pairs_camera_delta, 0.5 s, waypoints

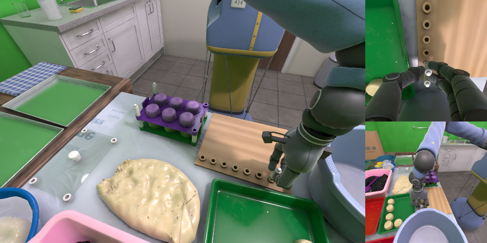R 272 144 477, 5 65 76, 40 -71 58, 5, tips 0 -14 177, 15 13 178, -15 14 178. Camera 520, -2 -69 -72

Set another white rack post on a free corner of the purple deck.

position x=-50 y=-78 z=+29 rotation rx=-0.3 ry=-1.6 rz=-1.7 grip=-5 thumb thumb_x=+0 thumb_y=+4 thumb_z=-1 index index_x=+0 index_y=-3 index_z=-1 middle middle_x=+0 middle_y=-3 middle_z=-1
